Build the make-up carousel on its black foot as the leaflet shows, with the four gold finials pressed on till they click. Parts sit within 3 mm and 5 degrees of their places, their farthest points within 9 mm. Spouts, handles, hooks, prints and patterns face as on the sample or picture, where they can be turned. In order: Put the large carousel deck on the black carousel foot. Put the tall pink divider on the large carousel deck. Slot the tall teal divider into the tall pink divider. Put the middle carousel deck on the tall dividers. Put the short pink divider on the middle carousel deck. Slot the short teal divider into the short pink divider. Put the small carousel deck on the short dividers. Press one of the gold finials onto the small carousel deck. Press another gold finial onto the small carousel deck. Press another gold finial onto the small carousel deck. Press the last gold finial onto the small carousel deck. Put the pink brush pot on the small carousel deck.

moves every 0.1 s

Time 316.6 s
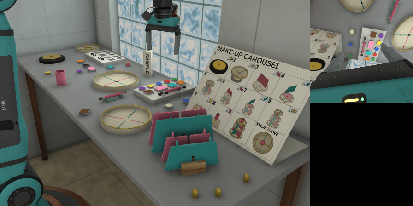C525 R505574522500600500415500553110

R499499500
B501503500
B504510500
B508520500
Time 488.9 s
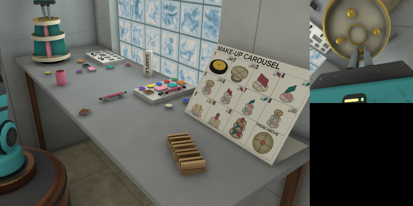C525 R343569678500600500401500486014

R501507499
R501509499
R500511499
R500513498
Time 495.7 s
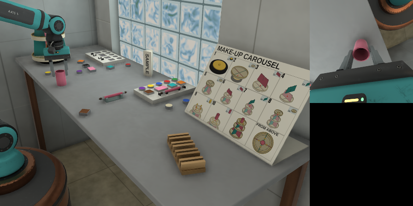C525 R387616570500600500405500469048

hold
R500499499500500500495
hold
hold
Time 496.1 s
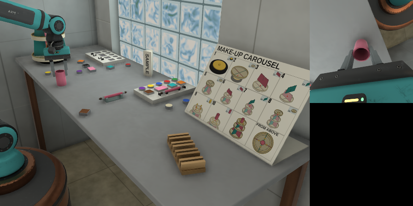C525 R387616570500600500405500469044

hold
R499487499
R499475500
R496461506
R493455515500499500500
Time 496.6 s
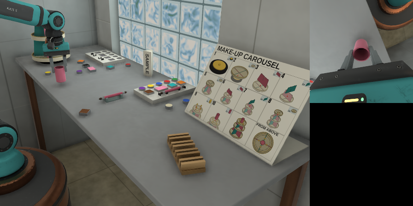C525 R387609571500600500405500469044

R488449532
R482446546500498500500
R478445557500497501500
R475446561501497501500
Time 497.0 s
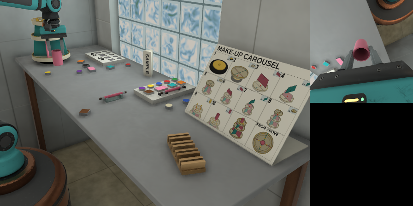C525 R381592584501600499406501467044

R474447563501497501500
R473448564501497500500
R472450565500496500500
R471451565
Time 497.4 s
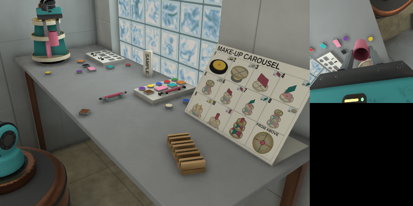C525 R372574605501600500407501463044

R471452565500497501500
R470453566501497501500
R470456568501496501500
R469460570501496501500
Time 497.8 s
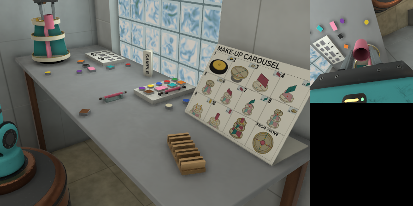C525 R362559627500600500409500460044

R468467572500496500500
R467474573500496500500
R467484573500496500500
R470494569
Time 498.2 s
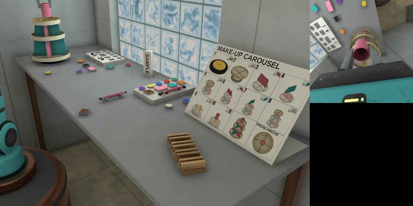C525 R353549649501600499410500456044

R476506554501497501500
R484513536
R492511517
hold
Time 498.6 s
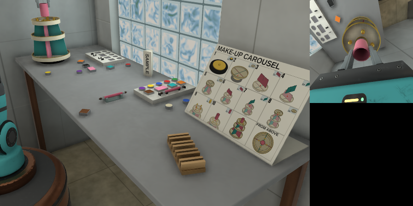C525 R344552667500600500412500453044

R500501501500500500500
hold
hold
hold
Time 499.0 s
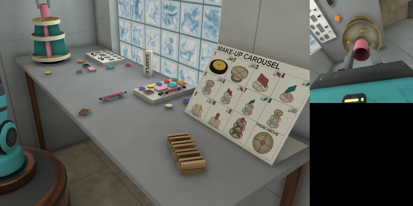C525 R344552668500600500412500453044

R500498498
hold
R501497497
hold
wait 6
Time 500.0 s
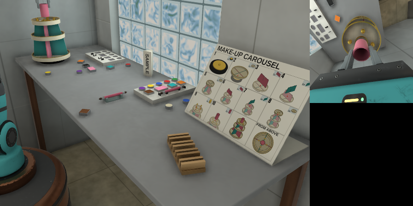C525 R344552667500600500412500453044

R500505499
R500510499
R500511499
R500508498
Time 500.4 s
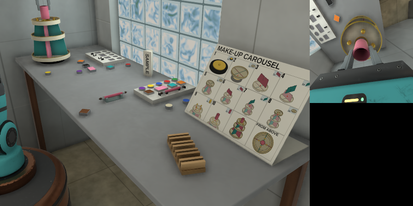C525 R344555667500600500412500453044

R500505498
R500505498
R500505499
R501505499
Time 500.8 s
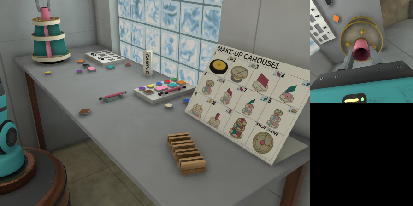C525 R344557667500600500412500453044

R501505499
R501504498
R500503498
hold
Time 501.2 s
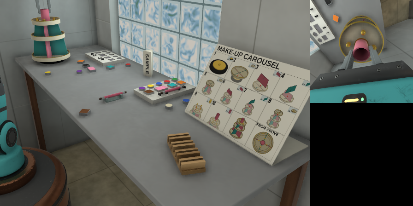C525 R344559667500600500412500453044

hold
hold
R500499499500500500514
R500498499
hold
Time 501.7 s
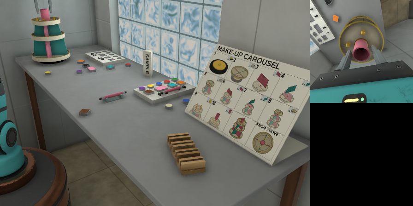C525 R344559667500600500412500453058

R500496498
R500488498
R500477497
R500465495
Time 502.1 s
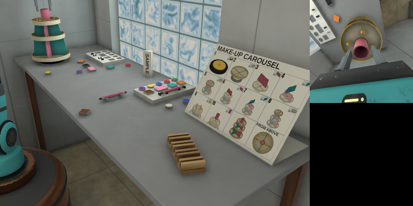C525 R344555667500600500412500453058

R500459490
R499464477
R498472464
R497482459
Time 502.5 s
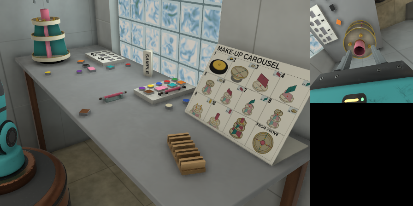C525 R344544659500600500412500453058

R497486464
R498492478
R500496489
hold
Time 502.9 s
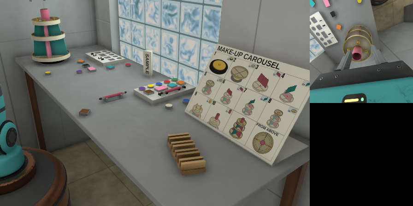C525 R343541652500600500412500453058

hold
R500499498
hold
hold
